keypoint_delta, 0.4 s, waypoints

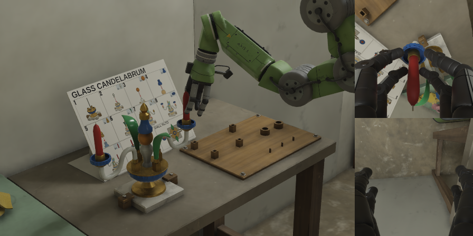R 603 717 2070, 0 100 0, -77 0 -64, 126, tips 18 -74 147, 18 74 147, -18 74 147, -18 -74 147. L 25 682 1629, -26 96 -5, 13 -2 -99, 31, tips 19 23 147, 18 -24 147, -18 -18 149, -18 17 149. Base. Camera 1692, -1 40 92, 100 3 0

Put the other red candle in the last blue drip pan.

Ri500500500m500500500r500500500 L513495504501499495499499504t500503500i500497500m500495499r500505499 B500500500
